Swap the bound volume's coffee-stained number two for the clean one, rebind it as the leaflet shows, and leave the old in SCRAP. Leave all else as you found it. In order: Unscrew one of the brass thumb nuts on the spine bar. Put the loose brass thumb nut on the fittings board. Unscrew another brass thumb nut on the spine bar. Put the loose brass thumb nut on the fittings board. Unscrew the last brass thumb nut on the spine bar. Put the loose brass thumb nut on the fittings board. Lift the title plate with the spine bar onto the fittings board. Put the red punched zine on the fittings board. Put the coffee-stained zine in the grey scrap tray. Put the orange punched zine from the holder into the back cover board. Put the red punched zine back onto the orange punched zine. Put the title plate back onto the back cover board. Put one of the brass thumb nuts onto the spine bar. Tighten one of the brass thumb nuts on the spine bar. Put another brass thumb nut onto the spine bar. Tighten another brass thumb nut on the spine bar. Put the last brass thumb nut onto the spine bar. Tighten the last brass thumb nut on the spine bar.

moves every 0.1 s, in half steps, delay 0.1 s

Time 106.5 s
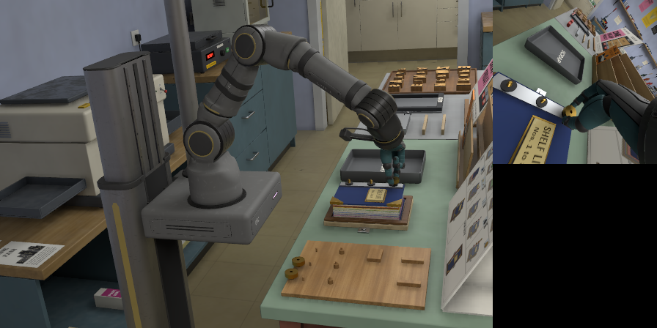C519 R571628566500600499549501587010t512523604i513554605m505538553e502550588

R498498496502352502500
R498496496502352502500
R498496498502360502500
R498496500502378502500
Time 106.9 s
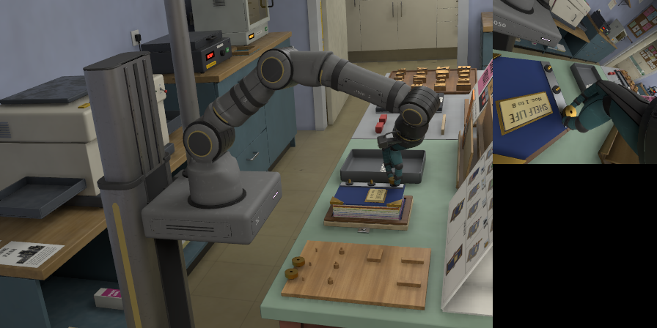C519 R571628566500600499471501596010t512523604i513554605m505538553e514563581

R498498500502406502500
R500498500500442500500
R500498500500472500500e513512513
hold
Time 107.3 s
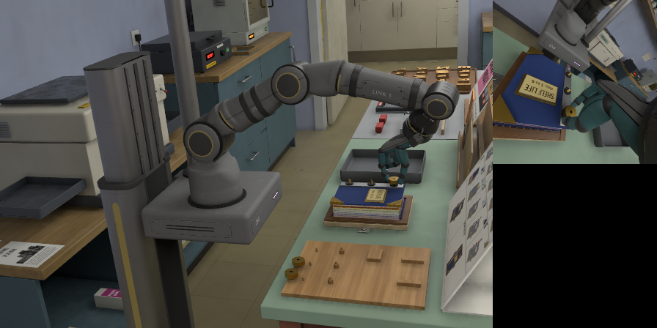C519 R571628566500600500429500571010t512523604i513554605m505538553e521572581

hold
Rt502513497
hold
hold
R498496498500516500500t501507498i501493498
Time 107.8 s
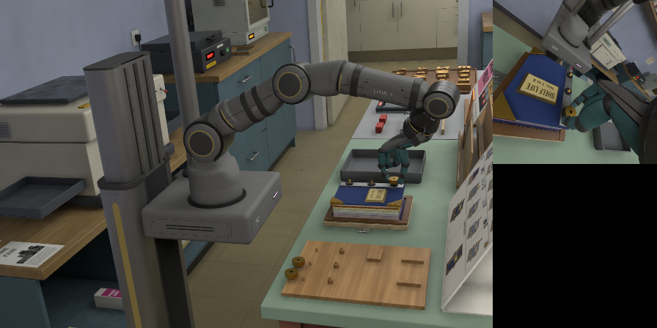C519 R571628566500600500428500569010t513523604i513554605m505538553e522572583

R498498498500534500500t500501500i500499500
R498498498500560500500t500499500i500501500
R500498498500582500500t500498500i500501500
R500498498500606500500t500498500i500502500
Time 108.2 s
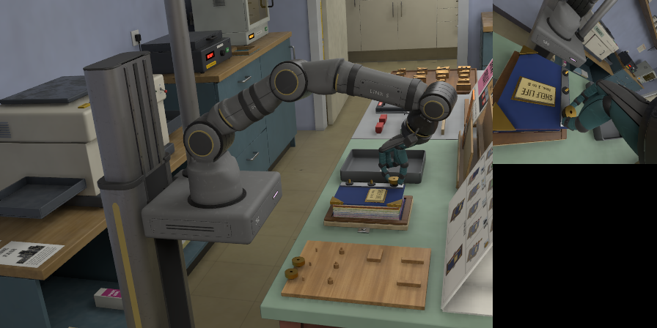C519 R571628566500600499442500582012t512521605i513555605m505538553e520570582

R500498498500626500500t500498500i500503500
R500498500500638500500t500497500i500503500
R498498498502644498500t500498500
R498498500502646498500t501499500i500502500m500499504e420418543
